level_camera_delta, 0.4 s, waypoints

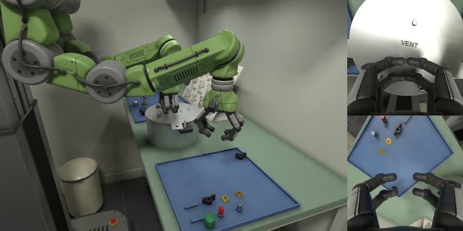R 130 319 560, 0 100 0, -90 0 44, 30, tips 18 -23 131, 18 23 130, -18 23 131, -18 -23 130. L -22 344 806, -1 100 3, 29 3 -96, 2, tips 19 10 132, 18 -8 131, -18 -5 129, -18 5 129. Base. Camera 465, 0 41 91, 100 1 0

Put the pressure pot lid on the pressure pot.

R543566447500500500501t500500500i500500500m500500500r500500500 L500500499500500500506t500503500i500496501m500496500r500503500 B500500500
